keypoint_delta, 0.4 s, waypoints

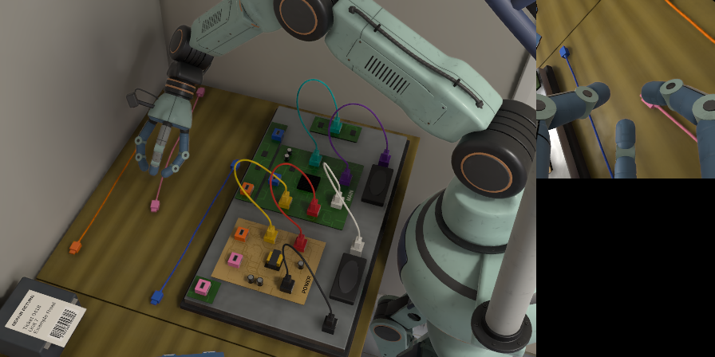R -222 989 867, -30 64 -71, -9 72 69, 31, tips 0 -23 147, 21 12 147, -21 12 146. Base. Camera 1907, 0 76 65, 100 0 0

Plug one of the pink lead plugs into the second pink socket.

R472566503538495491545494479t500500500i501500500m500500500 B500500500
